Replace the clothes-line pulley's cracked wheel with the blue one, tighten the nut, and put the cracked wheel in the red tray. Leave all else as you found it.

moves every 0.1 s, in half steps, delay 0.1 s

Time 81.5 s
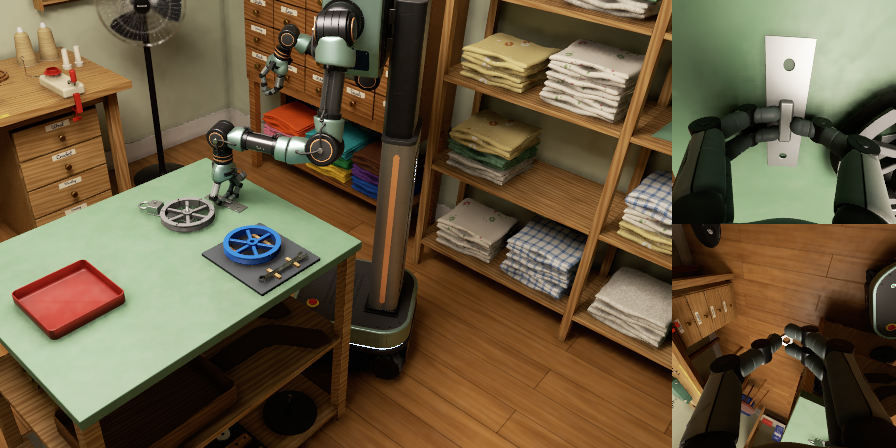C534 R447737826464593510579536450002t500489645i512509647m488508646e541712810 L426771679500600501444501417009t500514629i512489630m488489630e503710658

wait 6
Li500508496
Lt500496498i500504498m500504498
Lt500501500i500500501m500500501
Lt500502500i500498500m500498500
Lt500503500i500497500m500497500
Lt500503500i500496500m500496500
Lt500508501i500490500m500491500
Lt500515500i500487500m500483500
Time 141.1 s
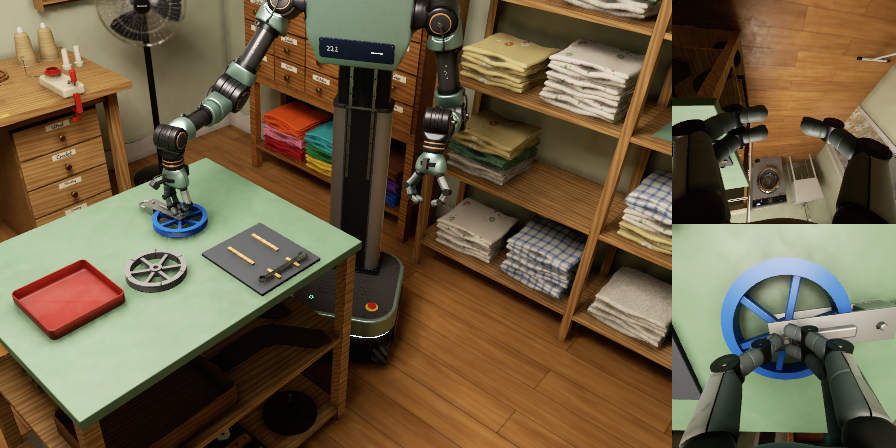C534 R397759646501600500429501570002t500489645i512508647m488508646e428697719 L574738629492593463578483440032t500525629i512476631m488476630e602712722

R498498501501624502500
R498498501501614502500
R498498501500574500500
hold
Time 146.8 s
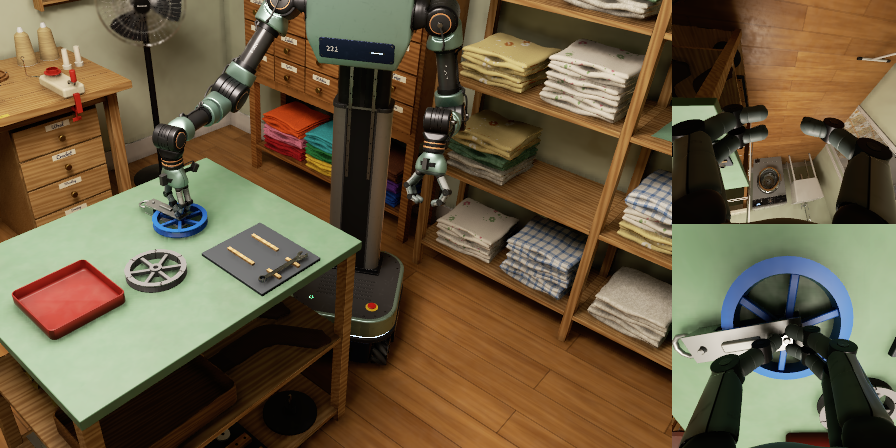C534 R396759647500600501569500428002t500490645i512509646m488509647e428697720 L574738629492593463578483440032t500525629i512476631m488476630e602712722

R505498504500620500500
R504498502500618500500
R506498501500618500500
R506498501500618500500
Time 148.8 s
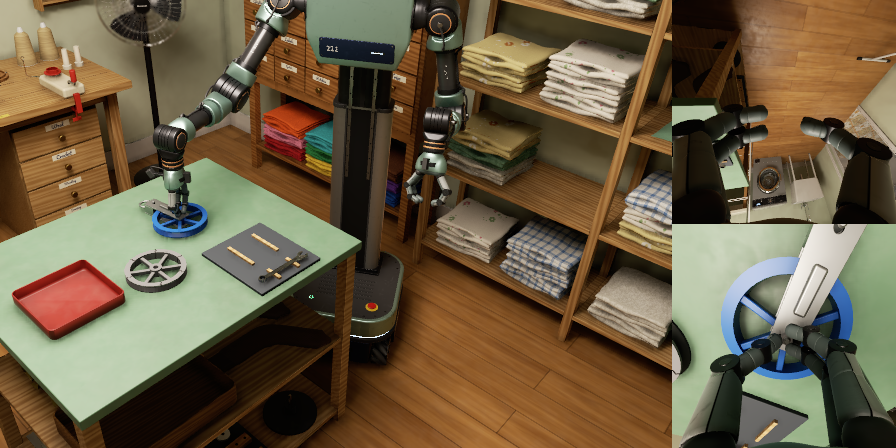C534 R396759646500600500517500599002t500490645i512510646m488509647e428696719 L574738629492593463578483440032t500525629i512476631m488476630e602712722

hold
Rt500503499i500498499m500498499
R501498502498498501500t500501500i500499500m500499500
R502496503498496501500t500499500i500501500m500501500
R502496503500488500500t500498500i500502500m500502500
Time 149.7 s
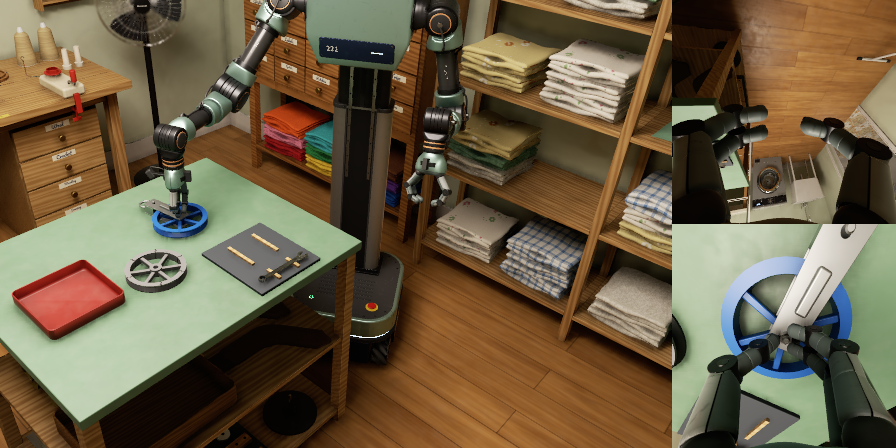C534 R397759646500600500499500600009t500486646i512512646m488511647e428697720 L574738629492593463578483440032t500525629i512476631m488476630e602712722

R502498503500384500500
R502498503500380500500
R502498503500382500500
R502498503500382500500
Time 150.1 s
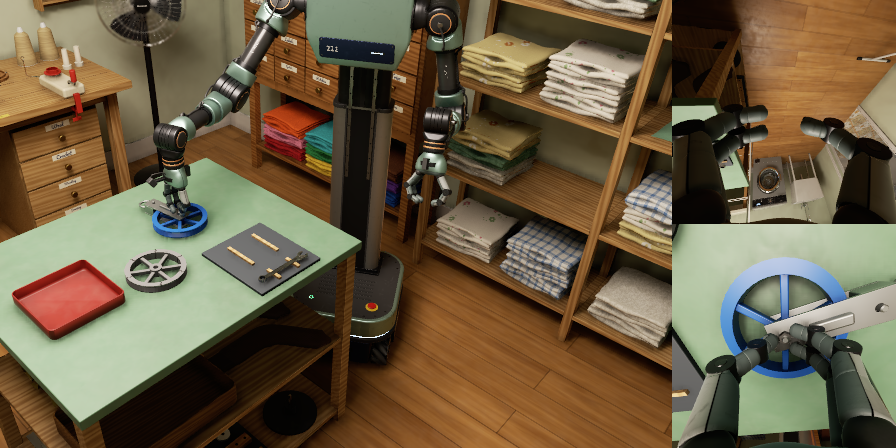C534 R397759646501600500427500568012t500485646i512514646m488514647e428697720 L574738629492593463578483440032t500525629i512476631m488476630e602712722

R502498503500382500500
R502498503499380498500
R501498504499382498500
R500498503500380500500
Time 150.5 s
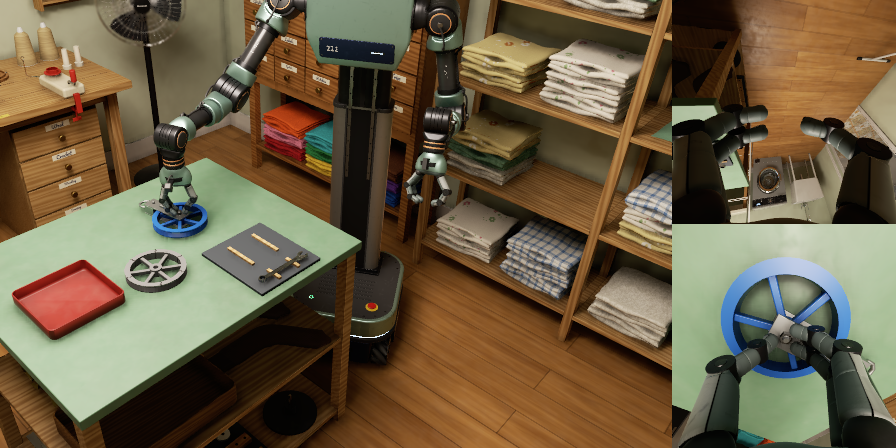C534 R397759647501600500400501491012t500485646i512514646m488514647e428697720 L574738629492593463578483440032t500525629i512476631m488476630e602712722

R500496503500382500500
R500496503500380500500
R500498503499380498500
R500498503499382498500
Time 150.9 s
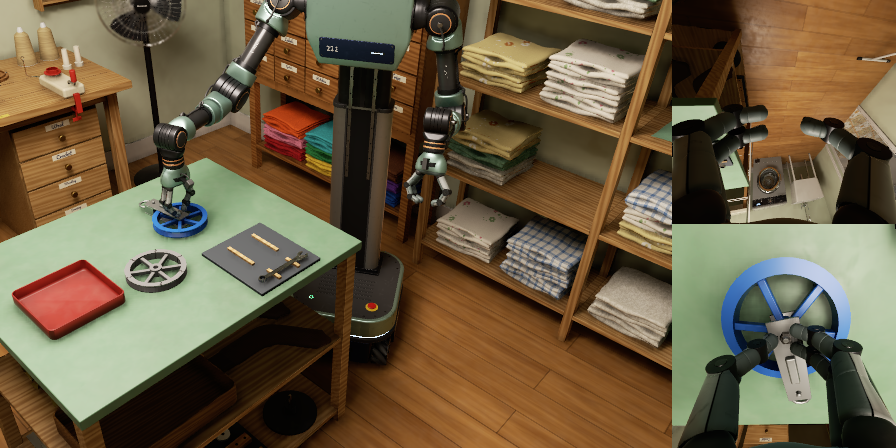C534 R397758647501600501441501419012t500485646i512514646m488514647e428697720 L574738629492593463578483440032t500525629i512476631m488476630e602712722

R498498501500380500500
R498498501498378501500
R500498500500380500500
R501496502500384500500
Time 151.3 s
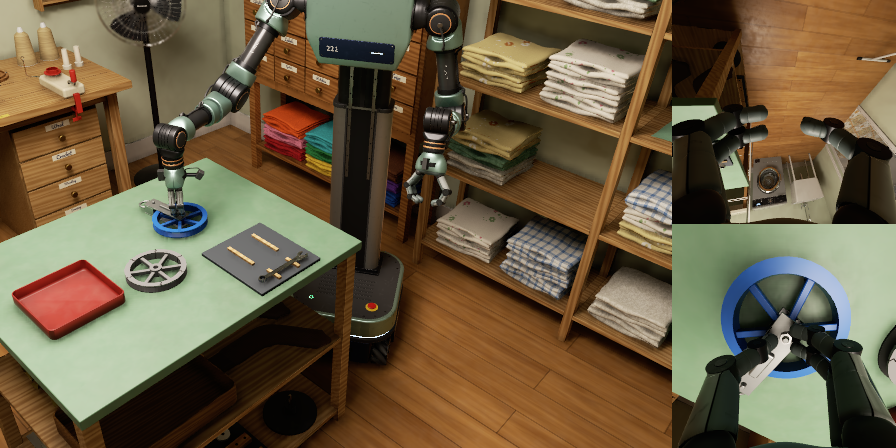C534 R396759647500600501523501403012t500485646i512514646m488514647e428697720 L574738629492593463578483440032t500525629i512476631m488476630e602712722

R500496500500380500500
R498498501500382500500
R500498500500380500500
R502500499500380500500
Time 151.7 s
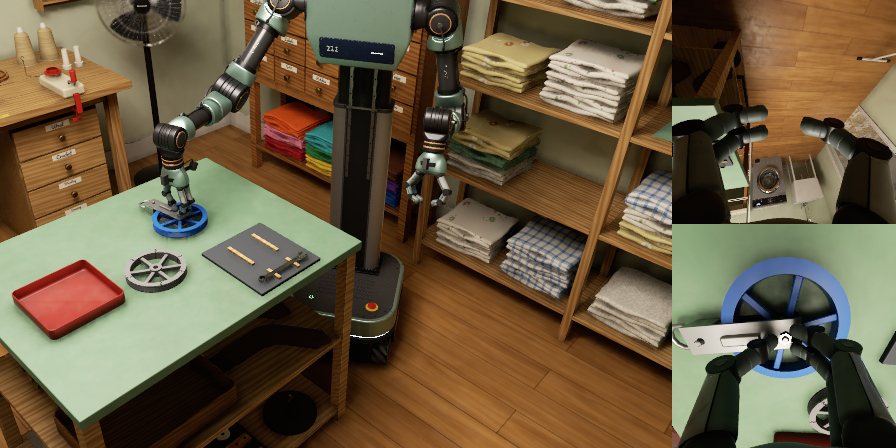C534 R396758647500600501587501451012t500485646i512514646m488514647e428696719 L574738629492593463578483440032t500525629i512476631m488476630e602712722

R503500500499382498500
R501500502499382498500
R501498502500382500500
R502498499498382501500
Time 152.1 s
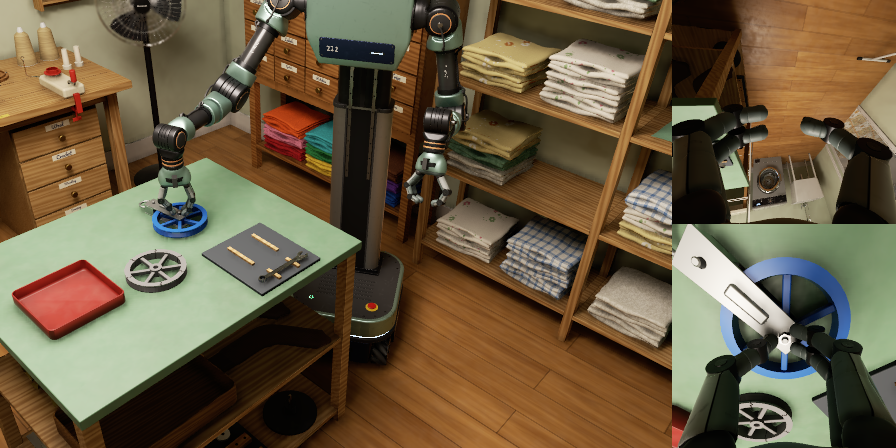C534 R396759647500600500594500534012t500485646i512514646m488514647e428696719 L574738629492593463578483440032t500525629i512476630m488476630e602712722

R502498499498404501500
R501498502500446500500
hold
R503498500500498500500
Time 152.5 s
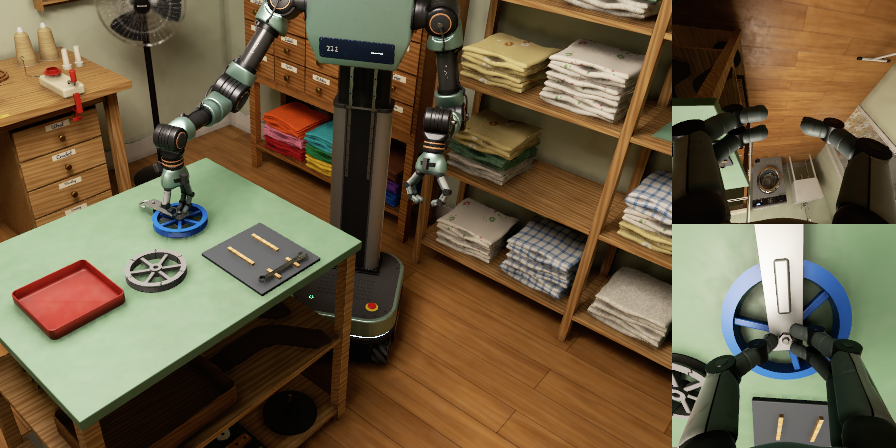C534 R396759646500600500555500584012t500485646i512514646m488514647e428697719 L574738629492593463578483440032t500525629i512476631m488476630e602712722

hold
R501498502t500505500i500495500m500495500
R500498503500502500500
R498498501500504500500t500505500m500495500
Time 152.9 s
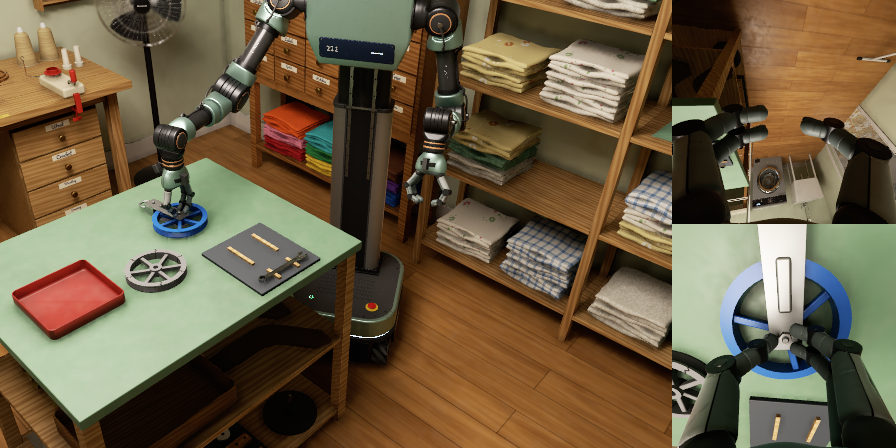C534 R396759646500600500554500584011t500486646i512514646m488514647e428697719 L574738629492593463578483440032t500525629i512476631m488476630e602712722

R500498500500506500500t500500499m500494500
R501498502500508500500t500502499m500498499
R501498502500516500500t500505498i500496499m500496498
R498500501500538500500t500508497i500495498
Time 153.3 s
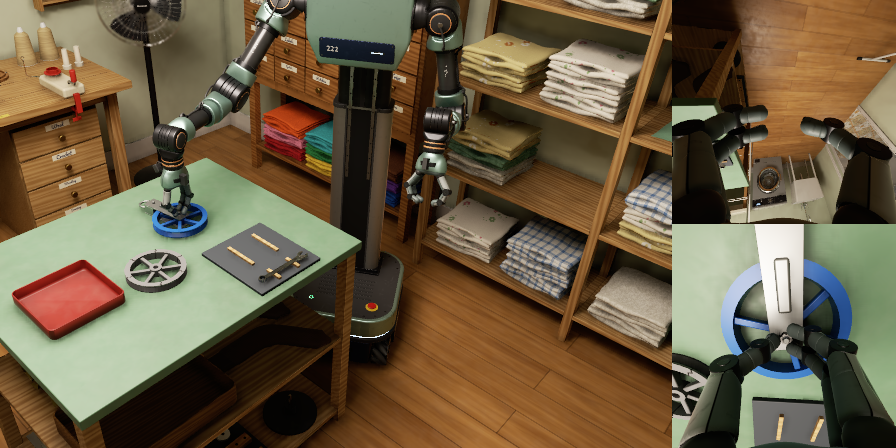C534 R396759646500600500557500582006t500487646i512511647m488509647e428696719 L574738630492593463578483440032t500525629i512476631m488476630e602712722

R500500503500576500500i500496498
R501498504498606501500t500506498m500496498
R499500506500618500500
R499500506500618500500
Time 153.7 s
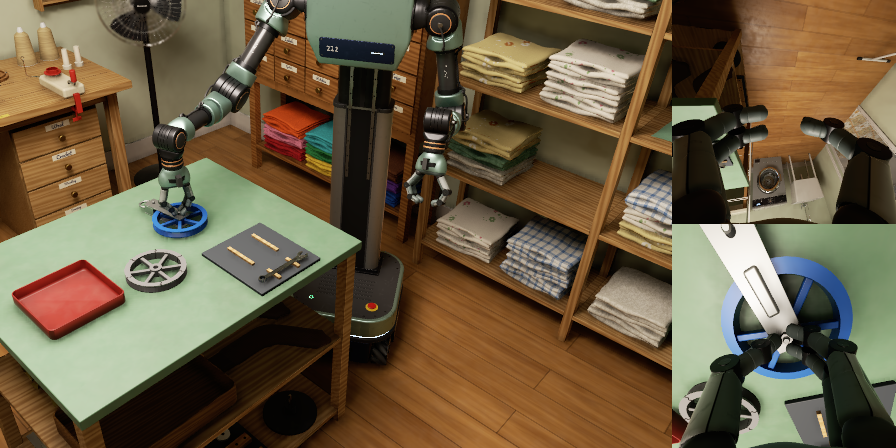C534 R396759646500600500589500546004t500489645i512510646m488509647e428696719 L574738629492593463578483440032t500525629i512476631m488476630e602712722

R502498506501620502500
R502500506501618502500
R504500505500618500500
R504498505500620500500
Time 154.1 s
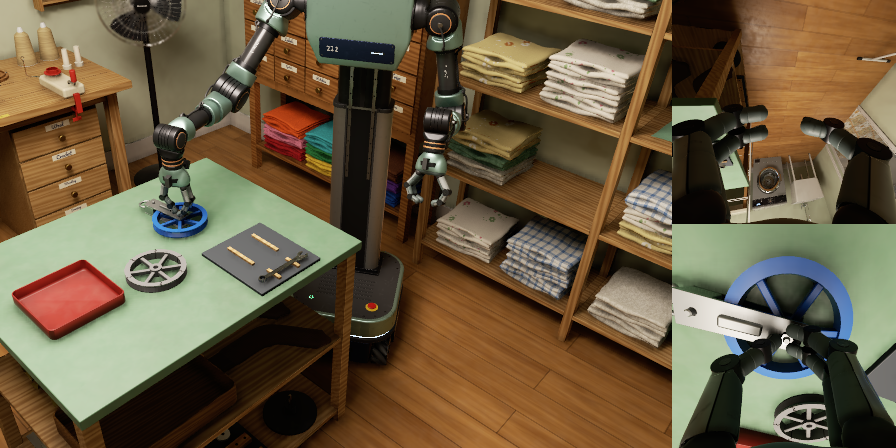C534 R396759647499600501594501465004t500489646i512510646m488509646e428697719 L574738629492593463578483440032t500525629i512476631m488476630e602712722

R504500505500618500500
R505500504500620500500
R505498504500620500500
R507498503500620500500
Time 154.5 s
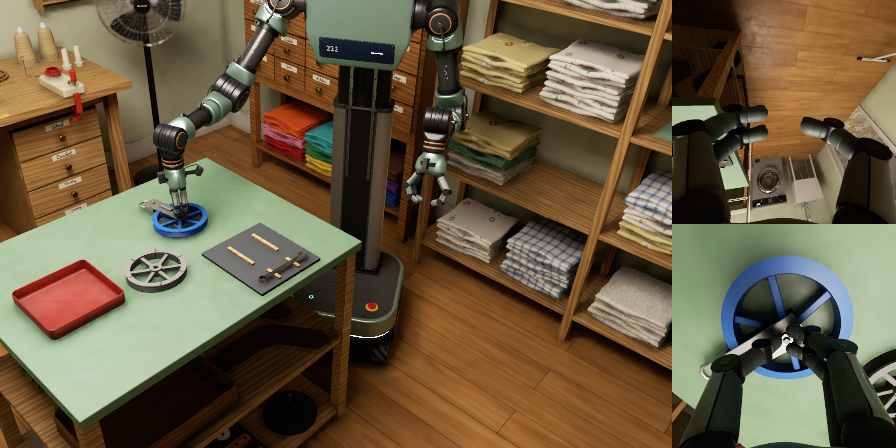C534 R396759647500600501536501407003t500489645i512510646m488509646e428697720 L574738629492593463578483440032t500525629i512476631m488476630e602712722

R506500501500618500500
R506500501500618500500
R506498501500620500500
R504498499500620500500
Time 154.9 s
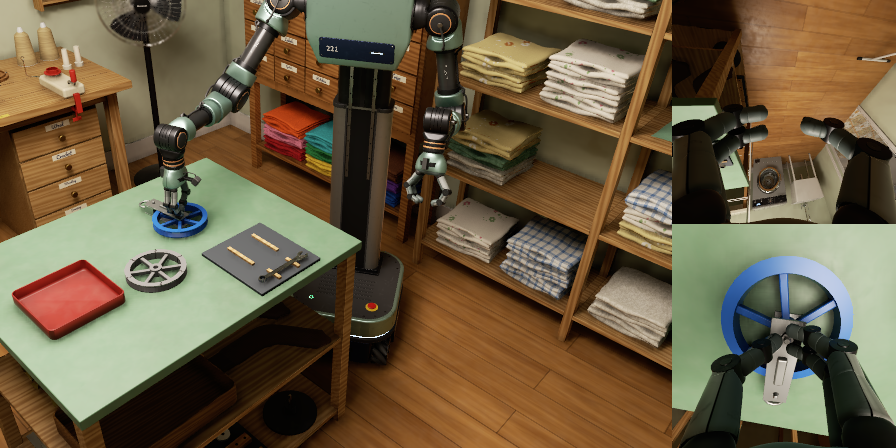C534 R397759648500600501454501411003t500490645i512510646m488510646e428697720 L574738630492593463578483440032t500525629i512476630m488476630e602712722

R503500498500620500500
R503498498498618501500
R502498499498618501500
R502500499500618500500
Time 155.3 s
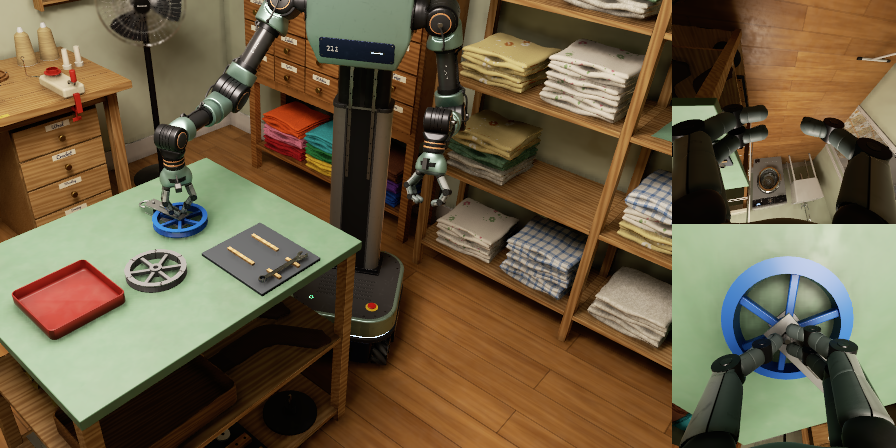C534 R397759647501600500403501476003t500490645i512510646m488510646e428697720 L574738630492593463578483440032t500525629i512476631m488476630e602712722

R500500497500620500500
R499498498500618500500
R499498498500620500500
R497500500500620500500
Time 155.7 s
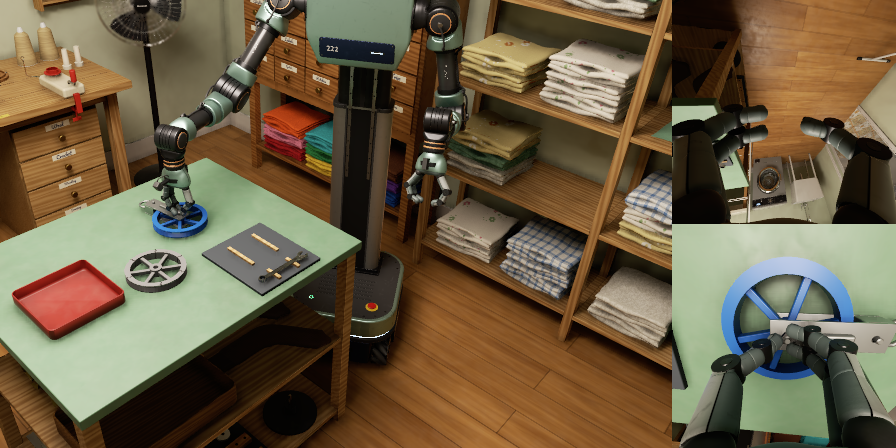C534 R397759646501600500418501557003t500490645i512511646m488510646e429697719 L574738629492593463578483440032t500525629i512476631m488476630e602712722

R498500501501620502500
R498500501501620502500
R498500501500608500500
R500500503500566500500
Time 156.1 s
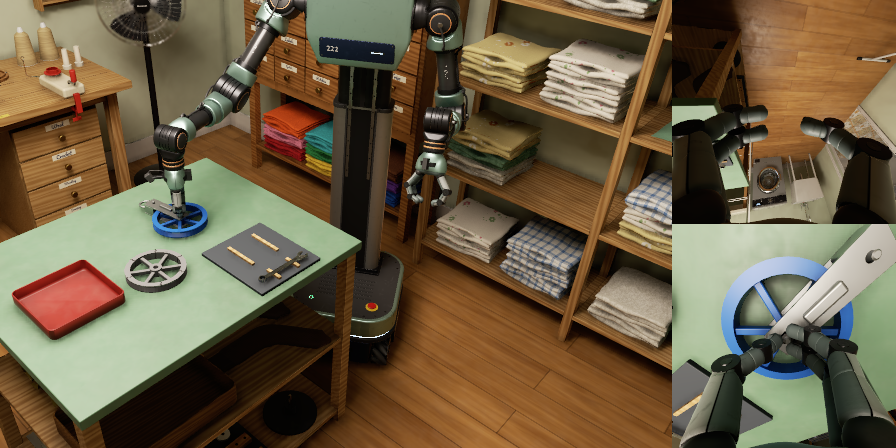C534 R397759646500600500489500599003t500490645i512511646m488509646e429697719 L574738629492593463578483440032t500525629i512476631m488476630e602712722

R500500503500524500500
hold
hold
R502498503500498500500t500503499m500497499
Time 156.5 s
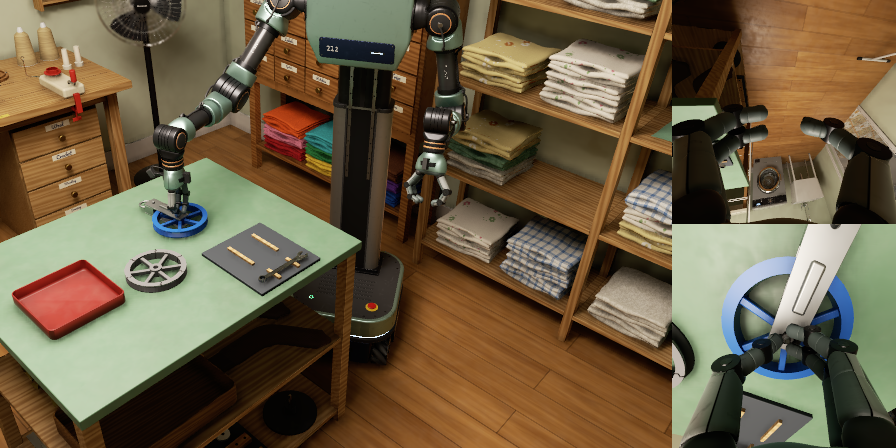C534 R396759646500600500518500598003t500490645i512511646m488509646e428696719 L574738629492593463578483440032t500525629i512476631m488476630e602712722

R502496503500494500500t500501500i500499500m500499500
R501496504500484500500t500499500i500501500m500501500
R501496504500470500500t500498500i500503500m500503500
R502494503500438500500t500497500i500504500m500504500
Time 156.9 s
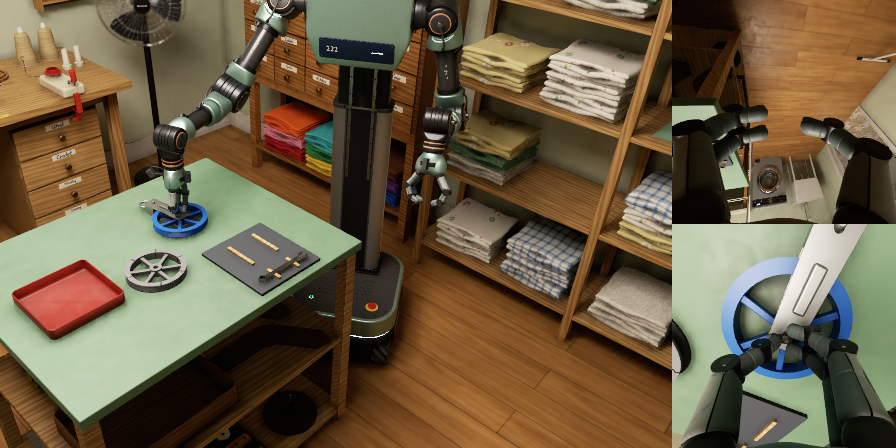C534 R396759646500600500511500599005t500488646i512511646m488510646e428697719 L574738629492593463578483440032t500525629i512476631m488476630e602712722

R504494502500404500500t500498499
R504496502500386500500t500498499i500501500
R502498503500380500500t500498500
R502498503498382501500m500501500
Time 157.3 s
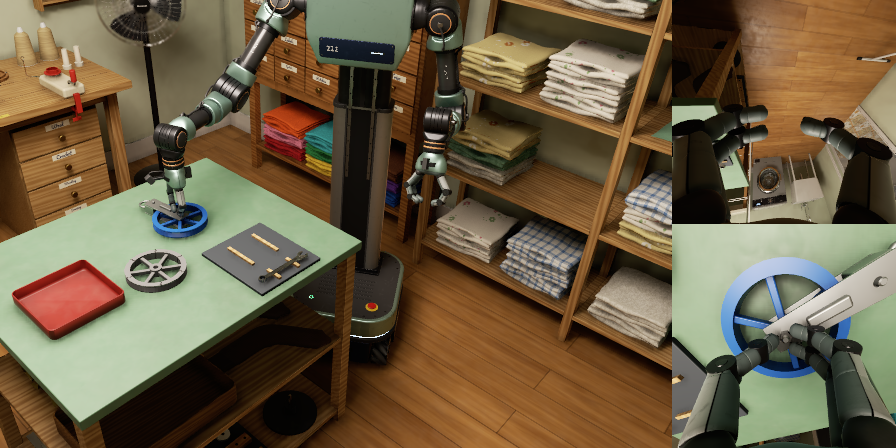C534 R397759646501600500446500584011t500486645i512514646m488513646e428697719 L574738630492593463578483440032t500525629i512476631m488476630e602712722

R502498503499382498500m500501500
R502498503500382500500
R500496503500382500500
R501498504500380500500
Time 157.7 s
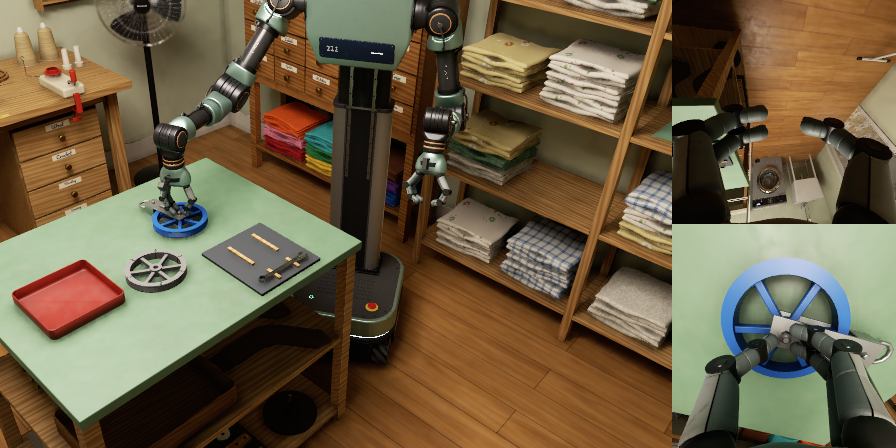C534 R397759647500600500401500516012t500485646i512514646m488514646e428697720 L574738629492593463578483440032t500525629i512476631m488476630e602712722

R501498504499380498500
R502498503499382498500
R500498503500380500500
R500496503500382500500
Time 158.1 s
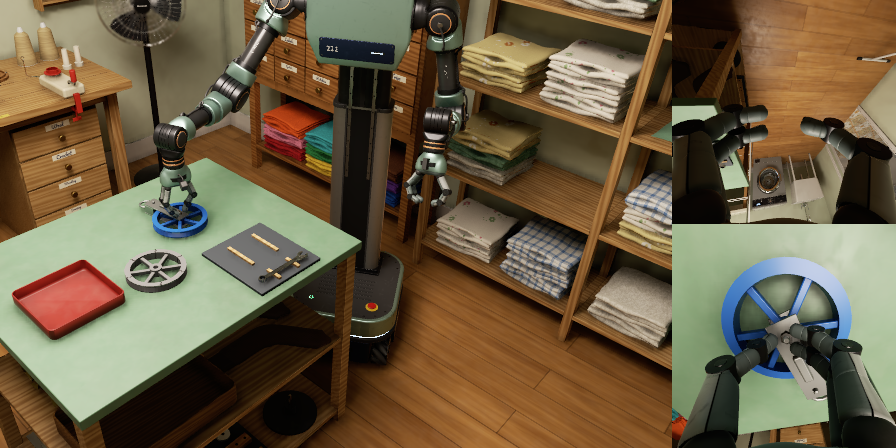C534 R397759647501600501423501436012t500485646i512514646m488514646e428697720 L574738629492593463578483440032t500525629i512476631m488476630e602712722

R500498503500382500500
R498498501500382500500
R498498501500380500500
R500496500499382498500
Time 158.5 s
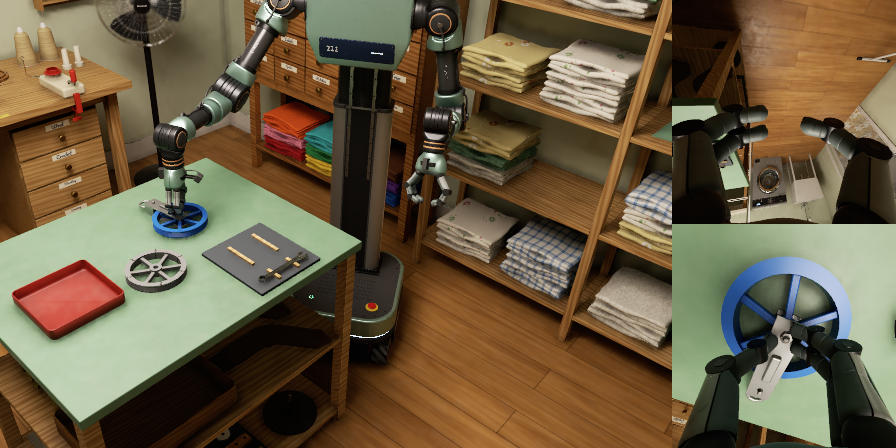C534 R396759647500600501497501400012t500485646i512514646m488514646e428697720 L574738629492593463578483440032t500525629i512476630m488476630e602712722

R501498502499382498500
R498498501500382500500
R498498501500382500500
R500498500500380500500
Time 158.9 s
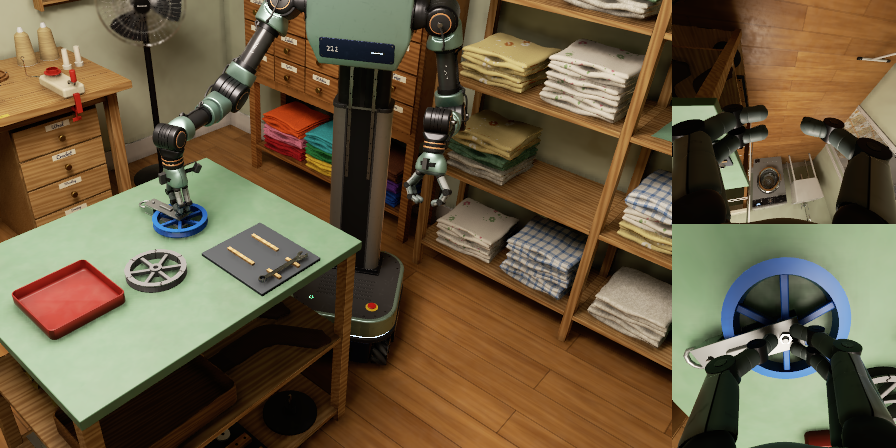C534 R396759647500600501573501431012t500485646i512514646m488514646e428697720 L574738629492593463578483440032t500525629i512476631m488476630e602712722

R503498500498382501500
R503500500498382501500
R500500500500382500500
R500500500500382500500
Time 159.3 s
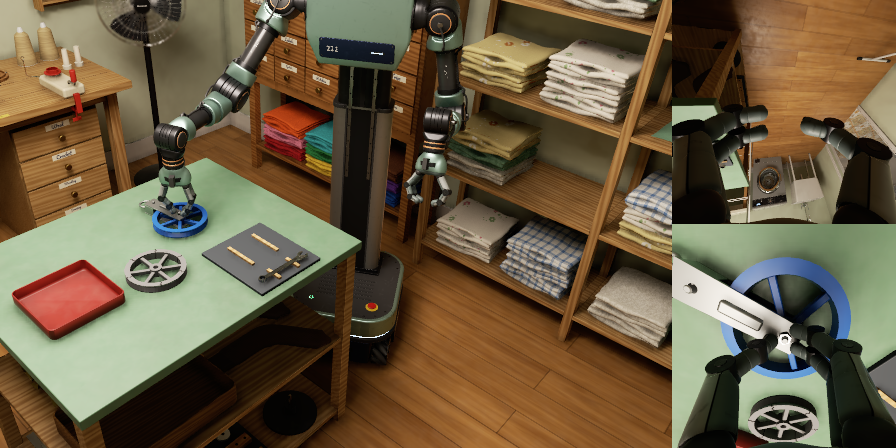C534 R396759647499600500600501509012t500485646i512514646m488514646e428697720 L574738629492593463578483440032t500525629i512476631m488476630e602712722

R502498499500382500500
R503498500500382500500
R503498500500414500500
R501498502500462500500
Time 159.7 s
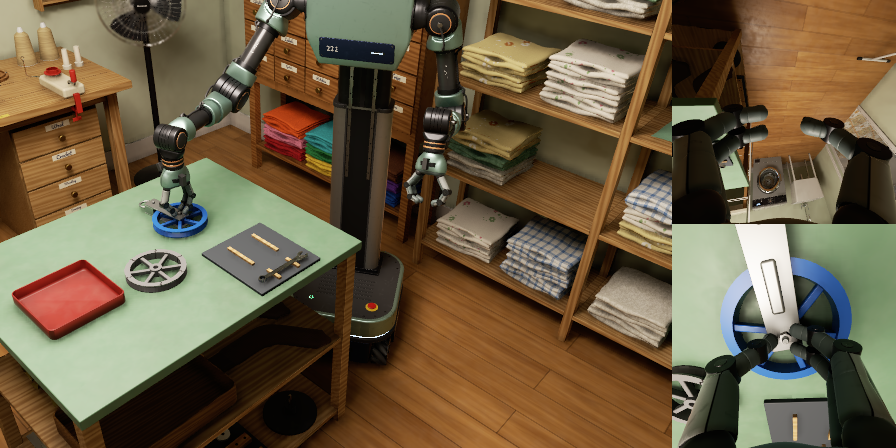C534 R396759646500600500561500579012t500485646i512514646m488514646e428697719 L574738629492593463578483440032t500525629i512476630m488476630e602712722

R501498502500490500500
hold
Rt500502500i500499500m500499500
Rt500505500i500495500m500495500
R501498502500502500500t500505500
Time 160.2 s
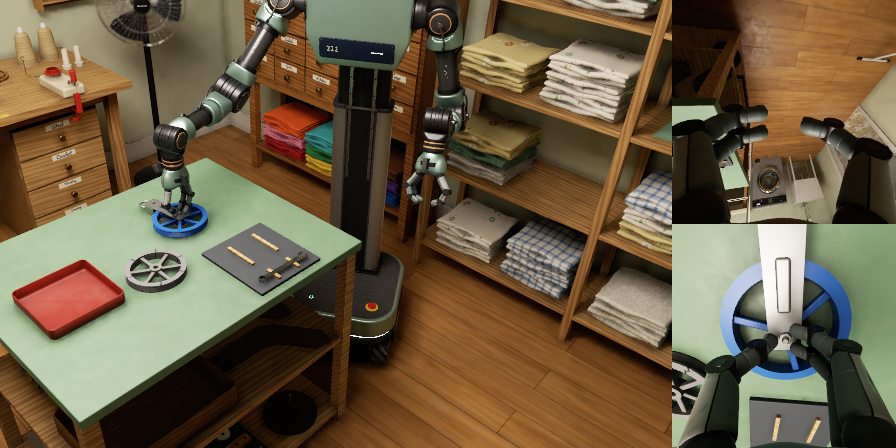C534 R396759646500600500554500584012t500485646i512514646m488514646e428697719 L574738629492593463578483440032t500525629i512476631m488476630e602712722

R500498500500504500500t500505500i500495500m500495500
R500498500500506500500t500500499i500495500m500495500
R501498502500512500500i500500499m500495500
R501498502500520500500t500503499i500498499m500499499
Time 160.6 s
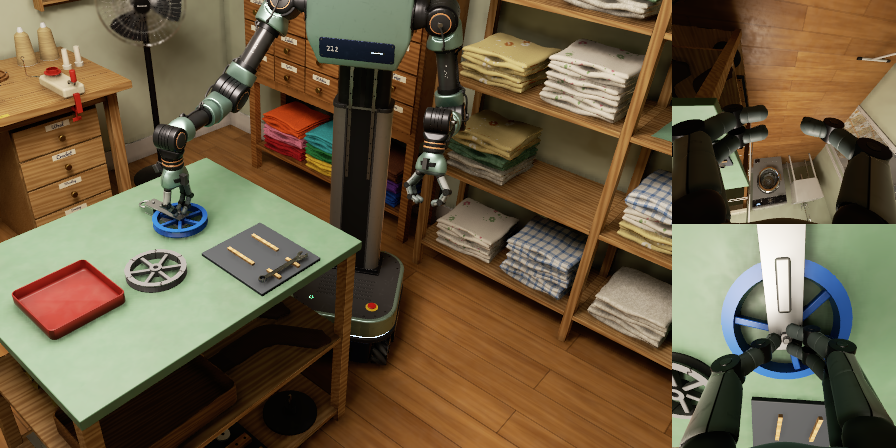C534 R396759646500600500556500583004t500488646i512510647m488510647e428696719 L574738629492593463578483440032t500525629i512476630m488476630e602712722

R500498503500550500500t500507498i500497498m500498498
R498500504500586500500
R499500506500608500500i500497499
R499500506500616500500i500497499m500498499
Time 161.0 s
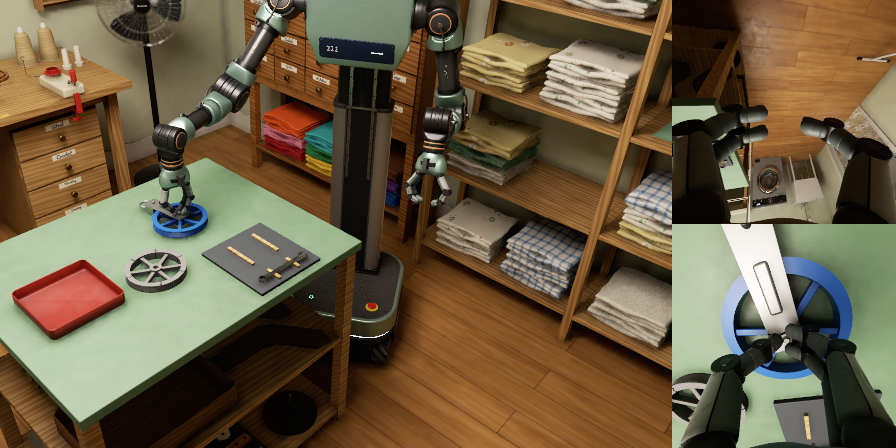C534 R396759646500600500581500558001t500490645i512509646m488508646e428696719 L574738629492593463578483440032t500525629i512476631m488476630e602712722

R502500506500618500500t500505498i500496499m500497499
R502500506500620500500
R502500503500618500500
R502500503500620500500m500497499
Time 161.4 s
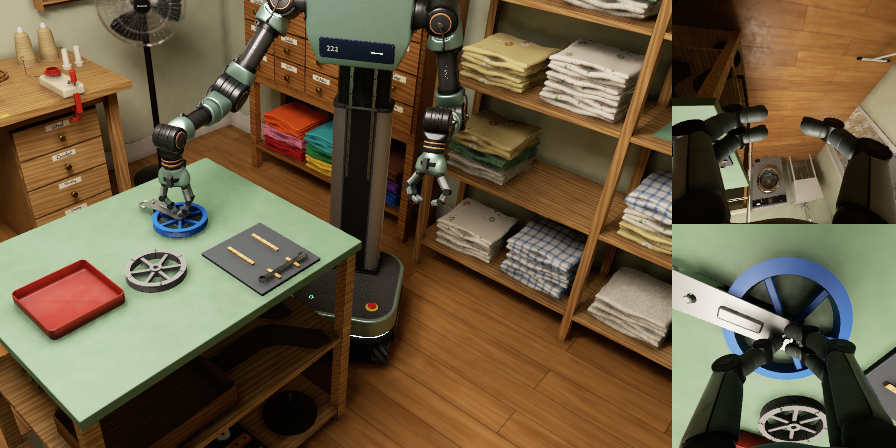C534 R396759647500600500598500479000t500491645i512508646m488508646e428696720 L574738630492593463578483440032t500525629i512476630m488476630e602712722

R504500505500618500500
R505500504500620500500
R505500504500620500500
R506500501500618500500
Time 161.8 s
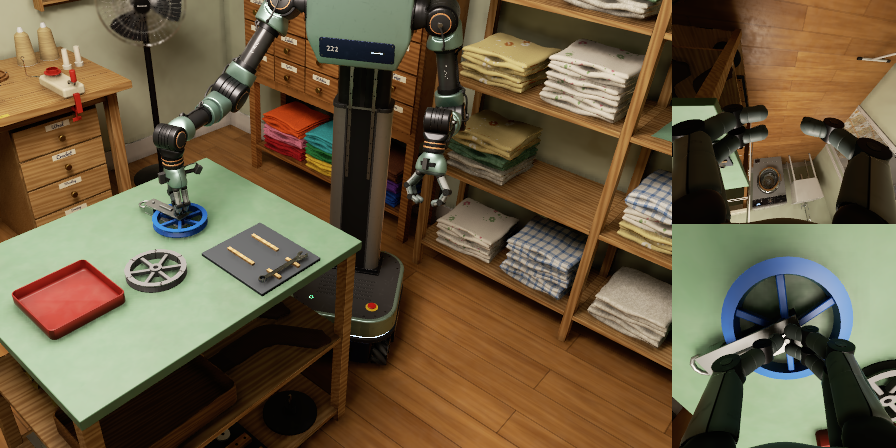C534 R396759648500600500548500413000t500491645i512508646m488508646e428697720 L574738629492593463578483440032t500525629i512476631m488476630e602712722

R506500501502618499500
R506500501500620500500
R504500499500618500500
R504500499500618500500
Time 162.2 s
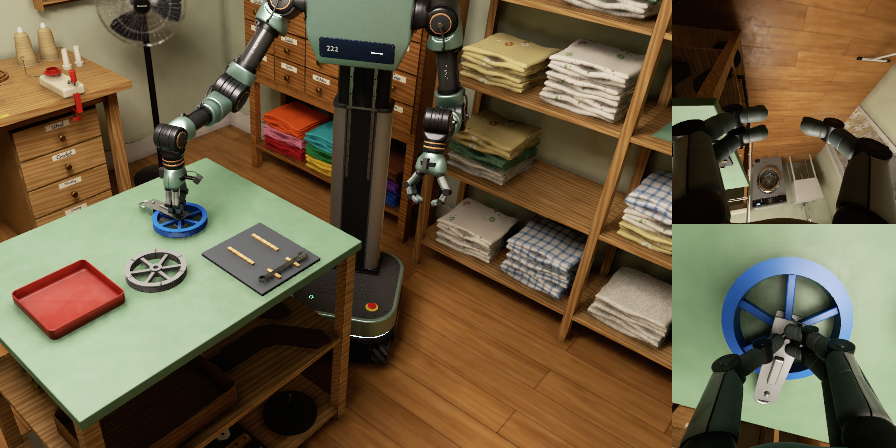C534 R397759648500600501467501406000t500491645i512508646m488508646e428697720 L574738629492593463578483440032t500525629i512476631m488476630e602712722

R504500499500618500500
R504500499500618500500
R503500498500618500500
R503500498500618500500
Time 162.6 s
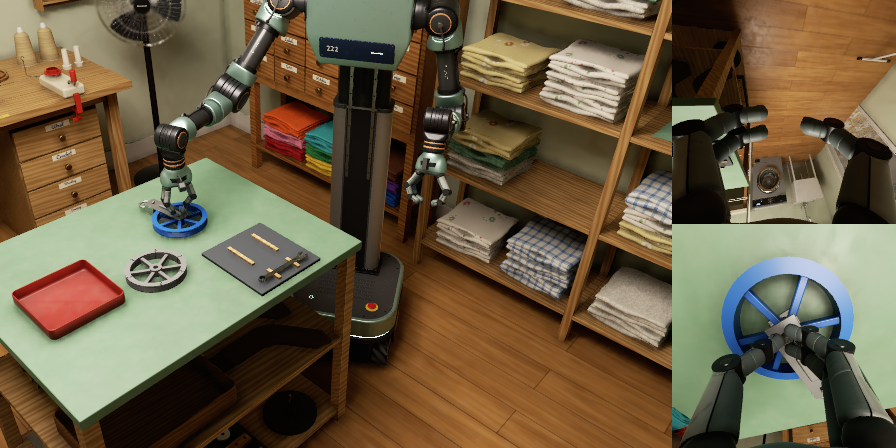C534 R397759647501600500407501462000t500491645i512508646m488508646e428697720 L574738629492593463578483440032t500525629i512476631m488476630e602712722

R500500497500620500500
R500500497500618500500
R500500497500620500500
R500500500500618500500
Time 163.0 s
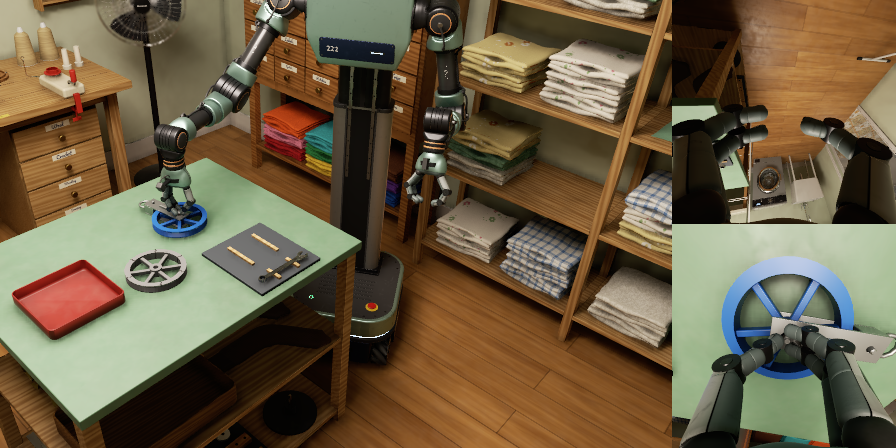C534 R397759646501600500410501545000t500491645i512508646m488508646e428697719 L574738630492593463578483440032t500525629i512476631m488476630e602712722

R500500500500618500500
R498500501500618500500
R498500501500618500500
R498500501500596500500
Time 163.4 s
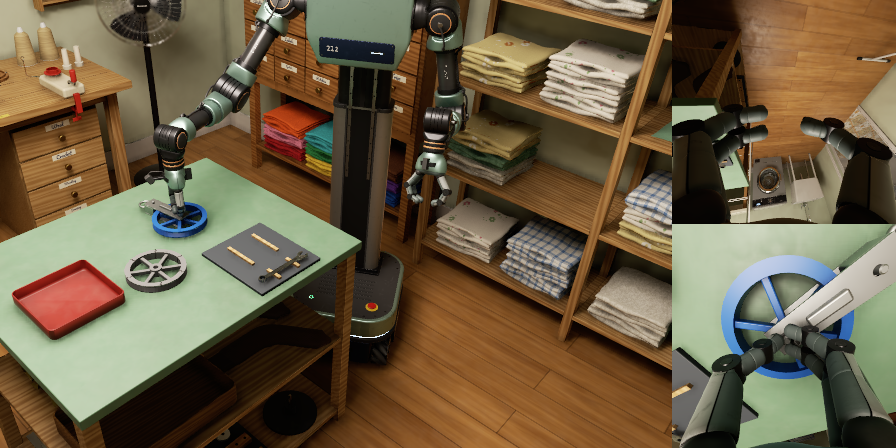C534 R397759646501600500475500597000t500491645i512508646m488508646e428697719 L574738629492593463578483440032t500525629i512476631m488476630e602712722

R500500500500552500500
hold
hold
hold
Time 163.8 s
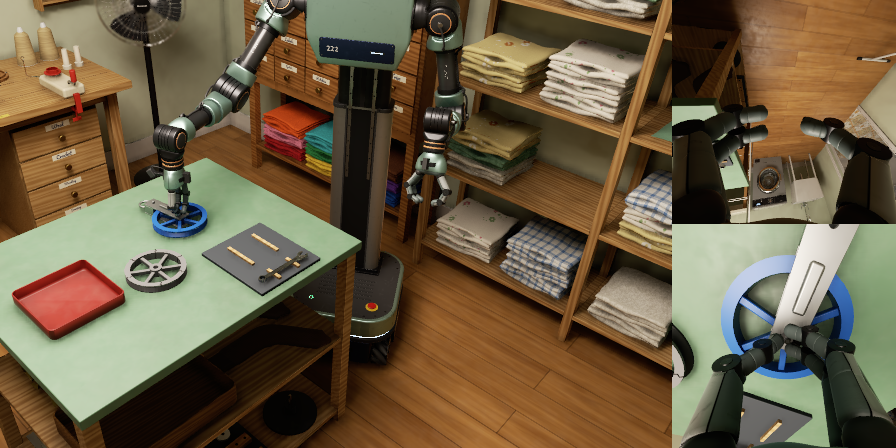C534 R396759646500600500518500598000t500491645i512508646m488508646e428696719 L574738630492593463578483440032t500525629i512476631m488476630e602712722

hold
hold
hold
R501498502500498500500t500504499i500497499
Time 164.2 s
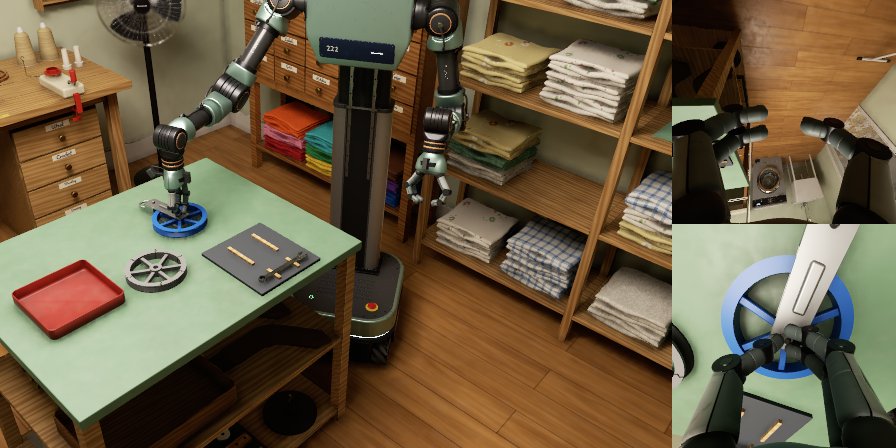C534 R396759646500600500518500598000t500491645i512508646m488508646e428696719 L574738630492593463578483440032t500525629i512476631m488476630e602712722

R501496502500494500500t500500499i500500499m500501500
R502494503500488500500t500496500i500504500m500505500
R502494503500476500500t500493501i500506501m500506501
R502496503500442500500i500506501m500506501
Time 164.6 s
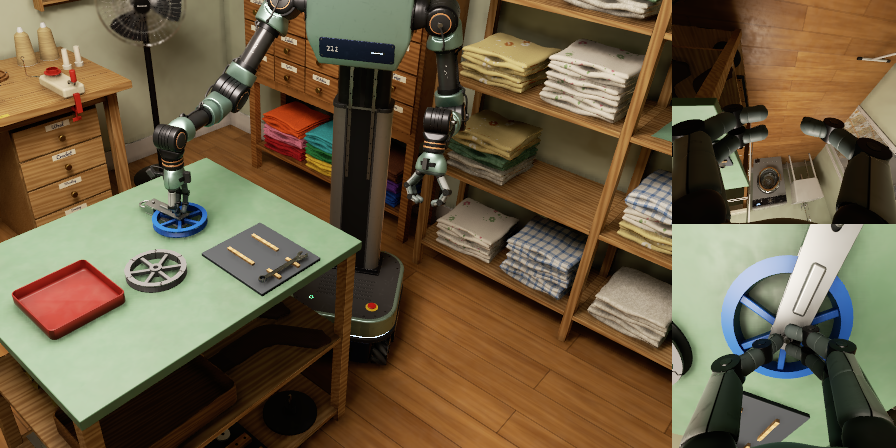C534 R396759646500600500515500599002t500490645i512509646m488509646e428697719 L574738629492593463578483440032t500525629i512476631m488476630e602712722

R502496503498406501500i500503501
R502496503498388501500t500499500i500501500
R502496503500382500500
R501496502500382500500
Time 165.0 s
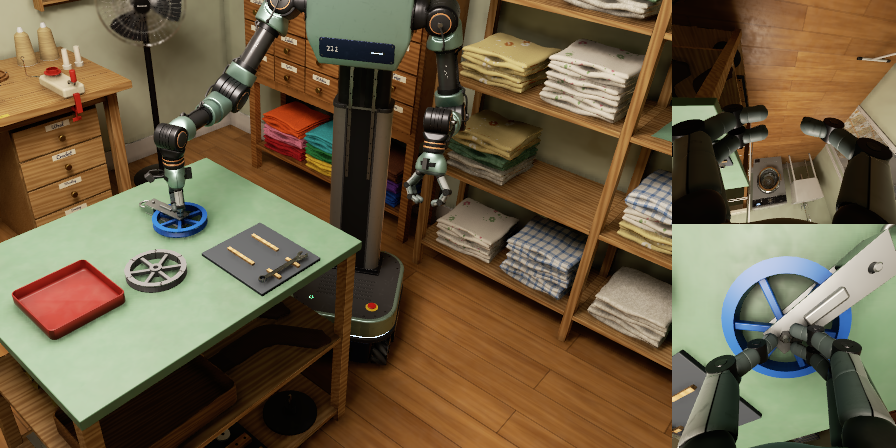C534 R397759646500600500459500591013t500484646i512514647m488515647e428697720 L574738629492593463578483440032t500525629i512476630m488476630e602712722

R503498500500380500500
R502498503500380500500
R502498503500382500500
R501498504499382498500
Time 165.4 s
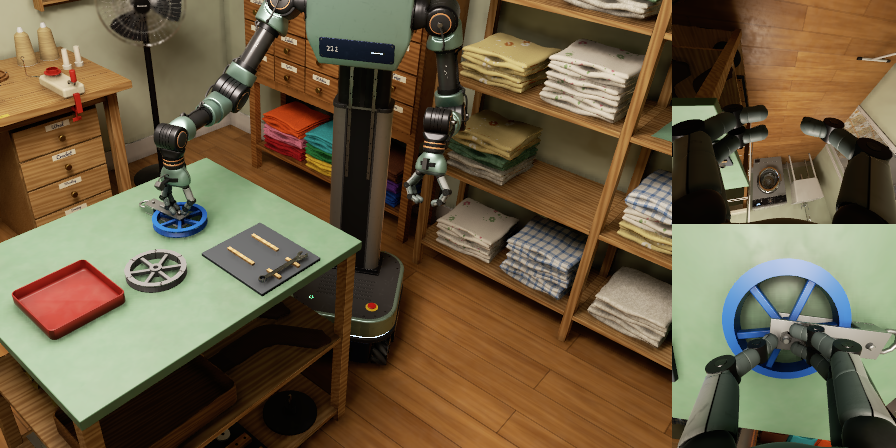C534 R397758647500600500404500529013t500485646i512514647m488515647e428697720 L574738629492593463578483440032t500525629i512476631m488476630e602712722

R501498504499380498500
R501498504500380500500
R500498503500380500500
R501498502500382500500
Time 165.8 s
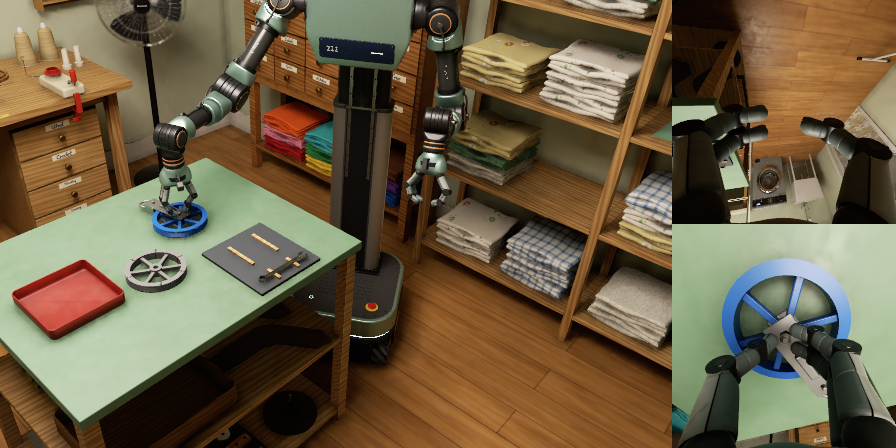C534 R397758647501600500415501448013t500485646i512514647m488515647e428697720 L574738629492593463578483440032t500525629i512476631m488476630e602712722

R500498503500380500500
R500498503500380500500
R500498503500382500500
R498500501500380500500
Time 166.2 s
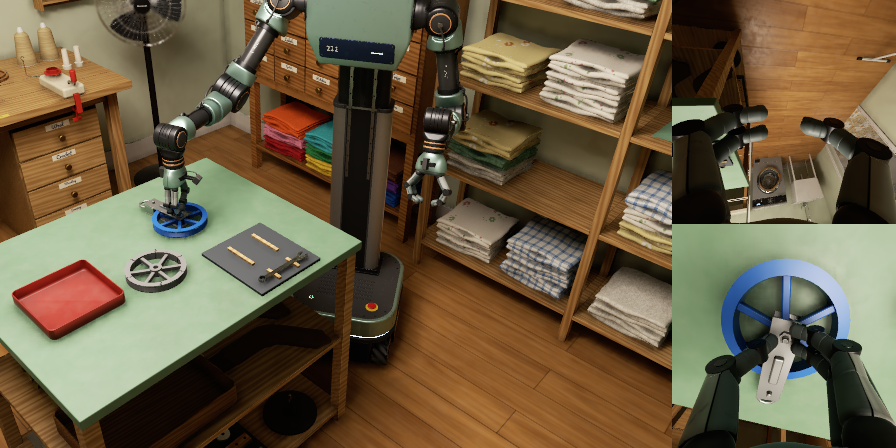C534 R397759647500600501482501402013t500485646i512514647m488515647e428697720 L574738629492593463578483440032t500525629i512476631m488476630e602712722

R498500501500384500500
R500498500499380498500
R500498500499390498500
R500498500500428500500
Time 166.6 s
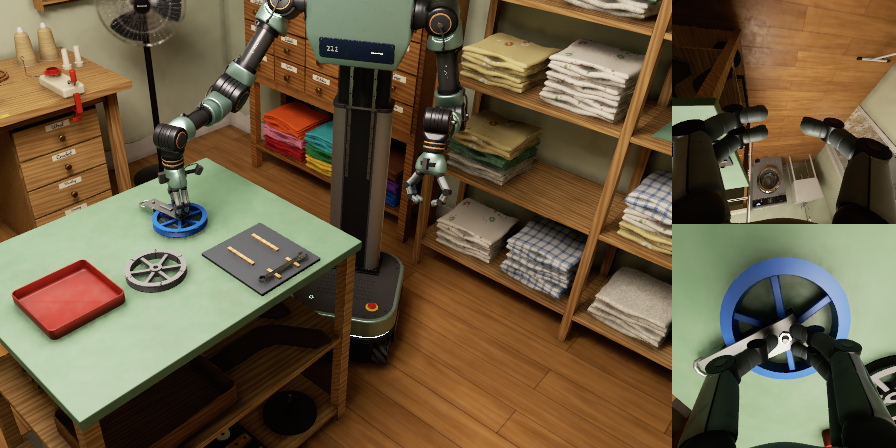C534 R396759647500600501562501421013t500485646i512514647m488515647e428697720 L574738629492593463578483440032t500525629i512476631m488476630e602712722

R501498502500472500500
hold
hold
R500498503t500504500i500496500m500495500
